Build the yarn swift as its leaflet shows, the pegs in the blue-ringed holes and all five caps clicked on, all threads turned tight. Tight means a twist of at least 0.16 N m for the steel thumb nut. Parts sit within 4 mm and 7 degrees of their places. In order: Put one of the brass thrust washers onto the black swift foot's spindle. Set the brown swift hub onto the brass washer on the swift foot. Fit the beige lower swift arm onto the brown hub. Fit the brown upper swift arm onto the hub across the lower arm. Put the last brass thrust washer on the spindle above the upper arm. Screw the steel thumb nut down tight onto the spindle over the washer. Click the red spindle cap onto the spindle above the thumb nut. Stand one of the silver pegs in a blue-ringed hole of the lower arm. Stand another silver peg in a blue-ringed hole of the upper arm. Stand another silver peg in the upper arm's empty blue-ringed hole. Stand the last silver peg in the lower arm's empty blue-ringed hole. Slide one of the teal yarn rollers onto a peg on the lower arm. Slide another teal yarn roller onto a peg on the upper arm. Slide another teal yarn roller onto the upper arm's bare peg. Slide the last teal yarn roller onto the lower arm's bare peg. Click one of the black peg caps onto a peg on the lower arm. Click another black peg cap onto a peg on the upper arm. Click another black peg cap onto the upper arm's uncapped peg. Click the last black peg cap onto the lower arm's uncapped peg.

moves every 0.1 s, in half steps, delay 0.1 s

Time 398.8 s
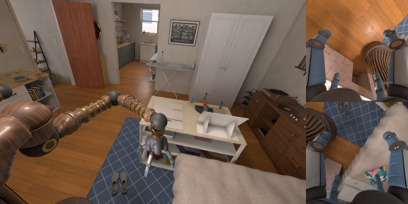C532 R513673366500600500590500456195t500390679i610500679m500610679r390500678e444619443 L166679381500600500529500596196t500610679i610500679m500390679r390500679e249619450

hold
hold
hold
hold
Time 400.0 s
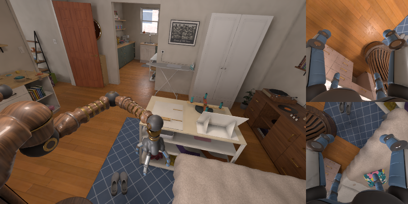C532 R507680371501600501593500464174t500403679i596500679m500596679r404500679e436625446 L166680381500600500529500596196t500610679i610500679m500390679r390500679e249619450

R455574531499478501500t500505500i489500500m500489500r511500500e433530521
R452582534500478500500t500507500i488500500m500488500r512500500
R452584534500476500500t500508500i489500500m500489500r511500500
R453586532500476500500t500509500i489500500m500489500r512500500
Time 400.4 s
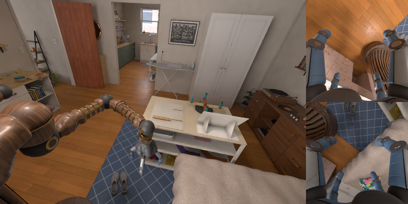C532 R496696377500600500598500480151t500411679i582500679m500582679r418500679e421635450 L166680381500600500529500596196t500610679i610500679m500390679r390500679e249619450

R455590531500476500500t500509500i488500500m500488500r512500500e424540508
R459592529500476500500t500509500i488500500m500488500r512500500e425538504 L504500501
R460592528499476501500t500509500i488500500m500488500r512500500e425542498
R462592527499476501500t500509500i488500500m500488500r512500500e426542494
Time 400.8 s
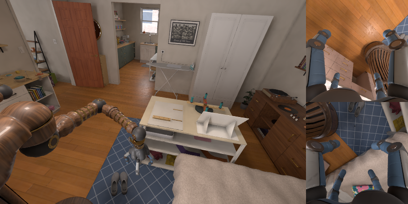C532 R486716384501600500600499499125t500423679i567500679m500568679r433500679e406646450 L166679381500600500529500596196t500610679i610500679m500390679r390500679e249618450

R465596524501476501500t500510500i488500500m500488500r512500500e428542490
R467596524501476501500t500511500i488500500m500488500r512500500e431542487
R469596522500476500500t500512500i488500500m500488500r512500500e429542485
R470598521501476499500t500512500i487500500m500487500r512500500e431544484 L503502503
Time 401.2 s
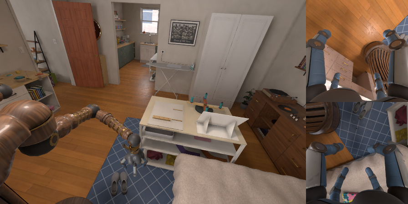C532 R477736389500600500598500517097t500436679i553500679m500553679r447500679e393657446 L166680381500600500529500596196t500610679i610500679m500390679r390500679e249618450

R470598521501476499500t500512500i487500500m500487500r513500500e435540480
R474600520500476500500t500513500i487500500m500487500r513500500
R476600518500478500500t500513500i487500500m500487500r513500500
R477602517500478500500t500513500i494500500m500494500r506500500
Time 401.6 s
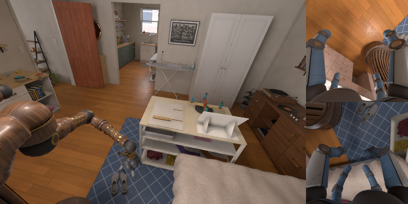C532 R471757393500600500594500535065t500453679i537500679m500538679r463500679e384668441 L166680381500600500529500596196t500610679i610500679m500390679r390500679e249618450

R479602515500476500500t500513499i494500499m500494499r506500499e451538470
R482604513500476500500t500504499r503500499e458536469
R484604513501476499500t500502498i491500497m500491497r509500497e461540466
R486604514501476499500t500502500i499500500m500499500r501500500e461542463
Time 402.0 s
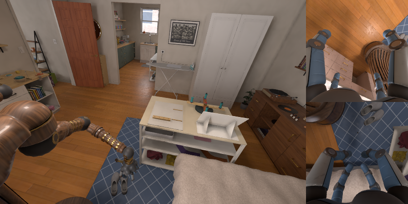C532 R466779395500600499586500551046t500465678i530500679m500530679r470500679e378678433 L166680381500600500529500596196t500610679i610500679m500390679r390500679e249618450

R487604513500476500500t500503501e466542460
R487604510500476500500e471542459
R490604510501476499500t500501500i501500500m500501500r499500500e476542459
R491604508501476499500t500504498i493500497m500493497r507500497e480542457
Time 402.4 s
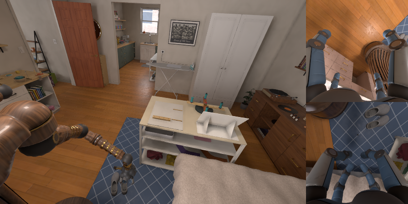C532 R463802397500600499575501566043t500467679i529500679m500529679r471500679e377689424 L166680381500600500529500596196t500610679i610500679m500390679r390500679e249618450

R493604507500476500500t500502500i501500500m500501500r499500500e485542453
R496604507501476499500t500502499i497500499m500497499r502500499e490540453
R499596504501478499500t500505498i492500497m500492497r507500497
R500586503503480500500t500510495i485500493m500485493r515500493
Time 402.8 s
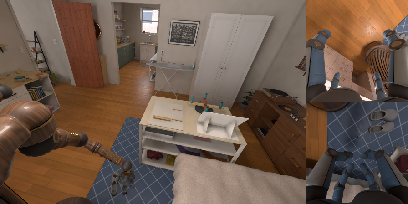C532 R461824398500600499561501579037t500470678i526500677m500527677r473500677e379700413 L166679381500600500529500596196t500610679i610500679m500390679r390500679e249618450

R501574504503484500500
R501562504501488499500t500495503i511500504m500510504r490500504
R501548504500490500500t500492505i515500507m500515507
R501536504500492500500r487500506
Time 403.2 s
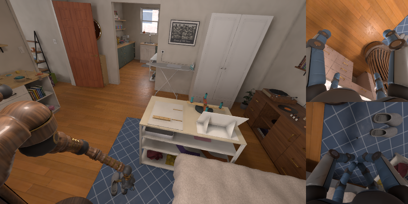C532 R461838398500600500552500586027t500474676i521500675m500521675r479500675e383706404 L166679381500600500529500596196t500610679i610500679m500390679r390500679e249618450

R501520504
hold
hold
R503506503
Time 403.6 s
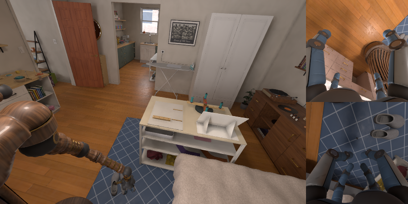C532 R461841399500600500550500587040t500470679i529500679m500529679r470500679e383707403 L166680381500600500529500596196t500610679i610500679m500390679r390500679e249618450

hold
R504508501 L503504503
R503514503e480500511 L503512503e463510491
R503524503e479510513 L503520503e463520491
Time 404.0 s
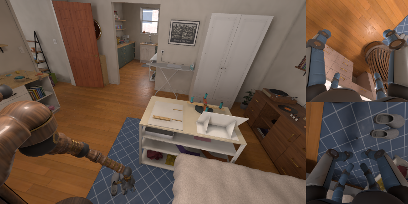C532 R461842399500600500550500587040t500470679i529500679m500529679r470500679e384708403 L166680381500600500529500596196t500610679i610500679m500390679r390500679e249619450

R503530503e476520510 L503526503e463528491
R501536501e476526507 L501532504e463534491
R501544501e479530507 L501540504e463540491
R503550503e482536504 L503546503e463544491
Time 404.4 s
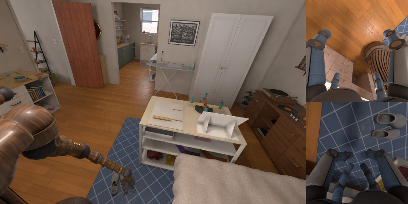C532 R461848399500600500550500587040t500470679i529500679m500529679r470500679e384715404 L166686381500600500529500596196t500610679i610500679m500390679r390500679e249627450

R503556503e483538503 L503552503e463548491
R503556503e483538503 L503552503e466548491
R504548501e479536504 L503544503e466544491
R503542503e476534507 L503538503e465540493
